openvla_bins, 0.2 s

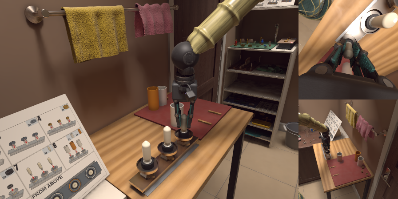R 125 75 700, 6 91 41, -97 -4 22, 22. Camera 1315, -6 -91 -41

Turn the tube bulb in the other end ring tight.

128 128 128 128 135 131 29
